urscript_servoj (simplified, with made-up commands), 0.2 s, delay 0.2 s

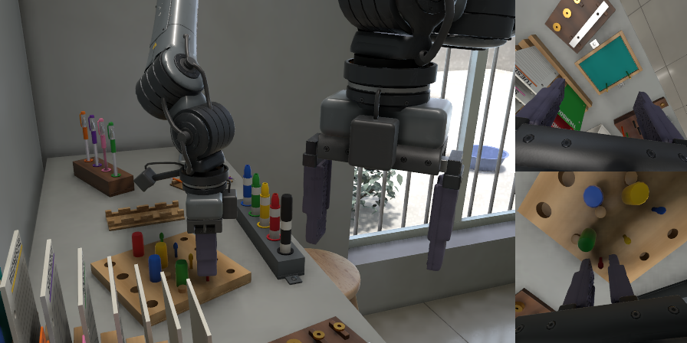R joints 5 41 -48 81 -43 -43 -33, 287 -292 51, 0 0 -100, -87 -49 0, 23. L joints 15 -9 -29 77 -6 -95 36, 463 -12 239, 0 0 -100, 0 100 0, 94. Torso joints 699. Base. Camera 860 63 442, -85 -40 -34, -43 90 1
right: servoj([0.0840, 0.7072, -0.8318, 1.4060, -0.7461, -0.7451, -0.5831])
right: rq_move(193)
left: servoj([0.2677, -0.1622, -0.5043, 1.3432, -0.1016, -1.6556, 0.6288])
left: rq_move(0)
set_torso([0.699])
set_base([0.000, 0.000, 0.0000])

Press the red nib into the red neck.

right: servoj([0.0856, 0.7022, -0.8367, 1.3956, -0.7353, -0.7420, -0.5906])
right: rq_move(255)
set_base([0.000, 0.000, 0.0001])
